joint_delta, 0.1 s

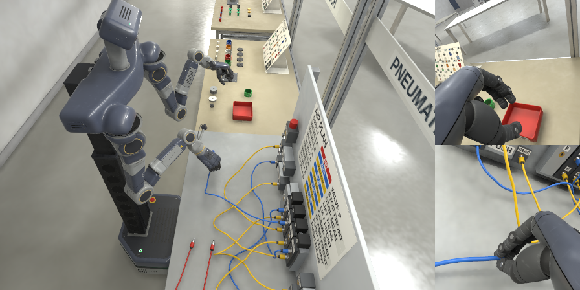R joints -39 1 -11 107 -31 -88 73, 369 -6 918, 5 17 -98, 91 -41 -3, 0, tips 15 39 124, 25 47 124, 7 51 126, -10 43 56, -22 42 51. L joints 43 22 8 120 20 -94 -1, 412 454 1102, 32 -8 -94, -78 -60 -21, 27, tips 15 -26 124, 23 -68 125, 6 -68 126, -10 -41 66, -22 -39 60. Torso joints 691. Base. Camera 405 -842 1981, -2 68 -74, 100 5 2

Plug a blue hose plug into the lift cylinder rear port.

R505480501447472532536500t503527488i495490495m498485491r499499500l500500501 B500500500
